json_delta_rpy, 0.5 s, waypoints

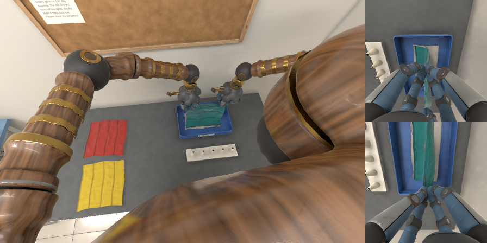R 441 -499 1014, 4 13 -99, 40 -91 -10, 1, tips 0 -7 182, 11 3 180, 3 13 183, -8 2 183. L 520 -299 1027, -1 0 -100, 92 39 -1, 0, tips 0 9 182, 13 -3 180, 1 -10 182, -11 1 181. Base. Head -28 64. Camera 91 -36 1861, 38 -20 -90, -46 -89 0

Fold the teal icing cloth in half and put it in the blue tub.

{"right": {"position": {"x": 34.0, "y": -14.2, "z": -34.7}, "rotation": {"roll": -0.3, "pitch": -0.2, "yaw": -0.1}, "grip": 0.00, "thumb": {"thumb_x": 0.0, "thumb_y": 28.8, "thumb_z": -17.3}, "index": {"index_x": -32.8, "index_y": -3.1, "index_z": -23.1}, "middle": {"middle_x": -2.9, "middle_y": -38.2, "middle_z": -27.7}, "ring": {"ring_x": 38.5, "ring_y": -2.4, "ring_z": -25.3}}, "left": {"position": {"x": 34.4, "y": -13.6, "z": -35.3}, "rotation": {"roll": -0.3, "pitch": -0.3, "yaw": 0.0}, "thumb": {"thumb_x": 0.0, "thumb_y": -27.4, "thumb_z": -17.3}, "index": {"index_x": -32.6, "index_y": 2.5, "index_z": -22.5}, "middle": {"middle_x": -1.4, "middle_y": 35.2, "middle_z": -24.5}, "ring": {"ring_x": 34.1, "ring_y": -0.4, "ring_z": -25.0}}}
